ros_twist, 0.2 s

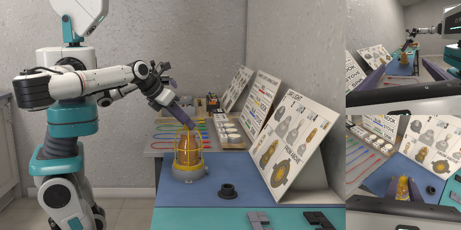R 423 -368 185, 67 15 -72, 22 -98 0, 30. L 448 130 240, -7 -100 -7, -100 7 1, 128. Camera 103 -1356 475, 25 94 -24, 96 -26 -2

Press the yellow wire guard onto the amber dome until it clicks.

right_twist: {linear: {x: 0.001, y: 0.001, z: -0.042}, angular: {x: 0.00, y: 0.00, z: 0.00}}
right_gripper: {position: 0.020}
left_twist: {linear: {x: 0.000, y: 0.000, z: 0.000}, angular: {x: 0.00, y: 0.00, z: 0.00}}
left_gripper: {position: 0.128}
